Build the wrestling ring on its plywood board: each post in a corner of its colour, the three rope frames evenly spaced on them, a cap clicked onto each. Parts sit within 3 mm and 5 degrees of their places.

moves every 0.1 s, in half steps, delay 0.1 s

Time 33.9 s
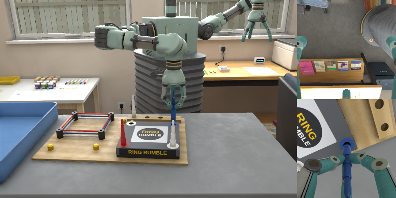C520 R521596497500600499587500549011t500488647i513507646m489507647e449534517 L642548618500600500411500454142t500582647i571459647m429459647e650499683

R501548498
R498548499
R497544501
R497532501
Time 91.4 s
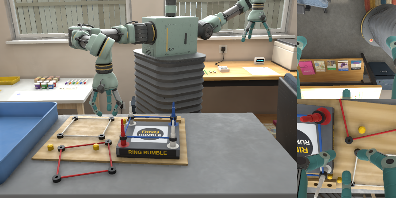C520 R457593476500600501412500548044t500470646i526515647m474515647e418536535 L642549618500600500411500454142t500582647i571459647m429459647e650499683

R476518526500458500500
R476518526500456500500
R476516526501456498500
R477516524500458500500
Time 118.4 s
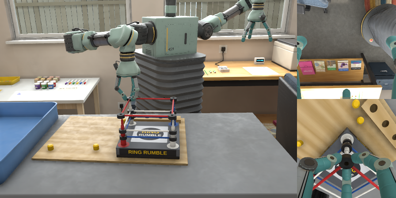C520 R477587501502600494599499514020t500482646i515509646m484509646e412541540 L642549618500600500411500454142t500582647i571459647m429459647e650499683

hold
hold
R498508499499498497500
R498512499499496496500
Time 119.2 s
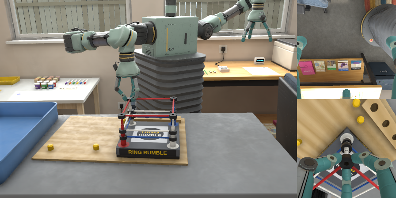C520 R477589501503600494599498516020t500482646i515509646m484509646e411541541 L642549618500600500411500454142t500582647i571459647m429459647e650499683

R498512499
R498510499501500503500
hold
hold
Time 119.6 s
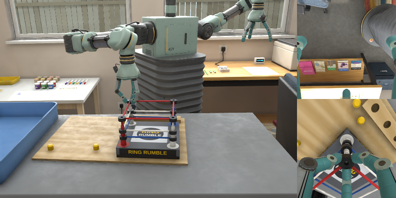C520 R477591501502600494599498516020t500482646i515509646m484509646e412542540 L642549618500600500411500454142t500582647i571459647m429459647e650499683

hold
R498510499t501520489i476484484m526485483
R498518499
R497526501
R498526499t501516492i481488489m520489488
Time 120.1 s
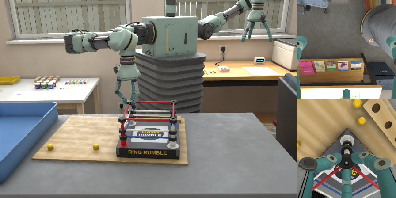C520 R477592501502600494599499516020t500482646i515509646m484510646e412542540 L642549618500600500411500454142t500582647i571459647m429459647e650499683

Rt500505498i493496497m507496497
R498510499t500499500i501500500m499500500
Rt500498500i502501500m498501500
Rt500497500i503501500m498501500
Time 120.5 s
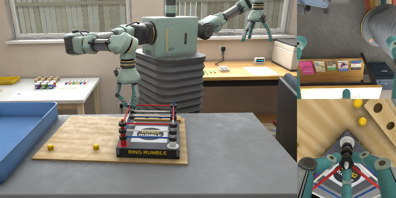C520 R477595501502600494599499516022t500481646i516509646m483510647e412543540 L642549618500600500411500454142t500582647i571459647m429459647e650499683

Rt500496500i503502500m497502500
Rt500495500i504502500m496502500
hold
hold
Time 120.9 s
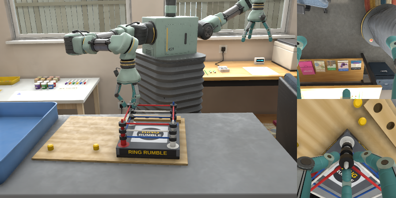C520 R477595501502600494599499516030t500477646i519511646m480512647e412543540 L642549618500600500411500454142t500582647i571459647m429459647e650499683

hold
R497500501t500497500i503502500m497501499
R497482501
R497460503503498499500t500501500i499500500m501499500
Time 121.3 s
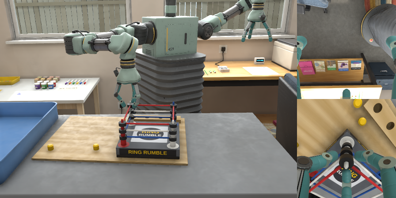C520 R477595501502600494599499516037t500473646i522513646m477513647e412543540 L642549618500600500411500454142t500582647i571459647m429459647e650499683

R489440519t500507499i492496498m508495498
R477440541504496501500t500503500i498499500m502499500
R465476568506494502500t500506498i493496497m507496497
R457524587508492503500t500499501i502501501m498501501
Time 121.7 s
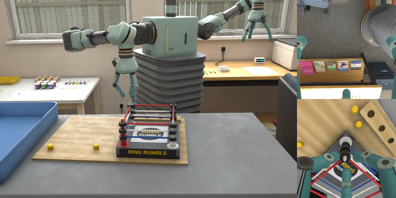C520 R475585506502600495598499517029t500477646i519511646m481511646e410540542 L643549618500600500411500454142t500582647i571459647m429459647e650499683

R456568588508490503500
R462588578506490502500t500497501
R474600556
R483600536
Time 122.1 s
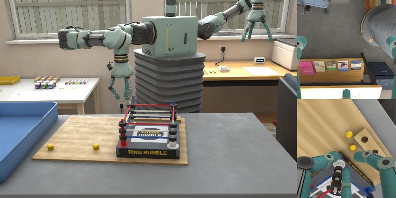C520 R468598523500600499597500523031t500476647i520512646m480512646e401540554 L642548618500600500411500454142t500582647i571459647m429459647e650499683

R491586518503500499500
R495564507
R497538501
hold
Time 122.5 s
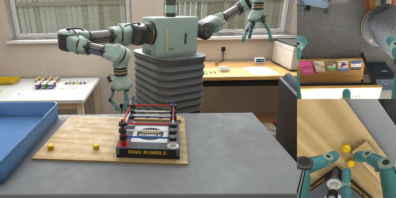C520 R467610525500600500597500523032t500476646i520512646m479512646e400541554 L642549618499600500411500454142t500582647i571459647m429459647e650499683

hold
hold
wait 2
R498522499
R498540499
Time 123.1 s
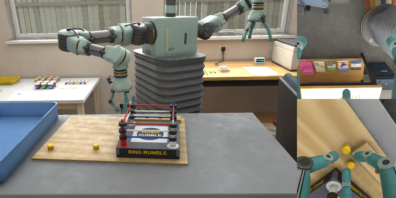C520 R467610525500600500597500523032t500476646i520512646m479512646e400541554 L642549618500600500411500454142t500582647i571459647m429459647e650499683

R498556499
R496558499
R498552499
R497540501
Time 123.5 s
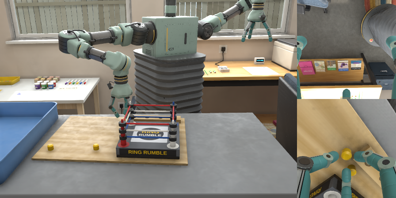C520 R467618525500600500597500523032t500476646i520512646m479512646e401543553 L642549618500600500411500454142t500582647i571459647m429459647e650499683

R498524499
hold
hold
Rt500504500i497498500m503498500
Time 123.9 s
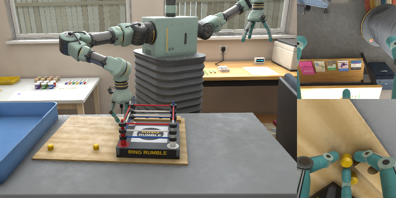C520 R467623525500600500597500523032t500476646i520512646m479512646e402545552 L642549618500600500411500454142t500582647i571459647m429459647e650499683

Ri496497500m504498500
Rt500505500m504498500
Rt500505500i496497500m504498500
Rt500505500i496498500m504498500
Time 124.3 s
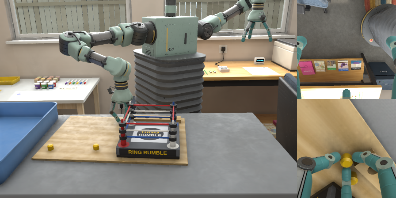C520 R467623525500600500597500523025t500480646i517510646m482510647e402545552 L642549618500600500411500454142t500582647i571459647m429459647e650499683

Rt500505500i496498500m504498500
Rt500501500i499500500m501499500
Rt500511494i485491491m515491491
Rt500521487i473484480m527484480
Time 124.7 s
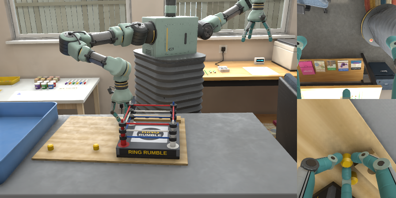C520 R467623525500600500597500523019t500483647i515509647m484509647e402544552 L642549618500600500411500454142t500582647i571459647m429459647e650499683

Rt500529481i465480470m535480470
Rt500527482
Rt500526483i467481472m534481472
hold
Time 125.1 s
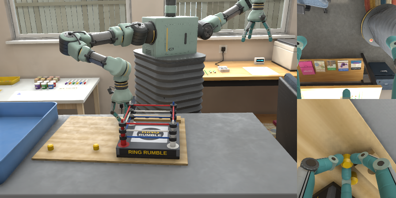C520 R467623525500600500597500523015t500486645i513508646m486508646e402544552 L642549618500600500411500454142t500582647i571459647m429459647e650499683

hold
R498486499
R498464499
R499436497
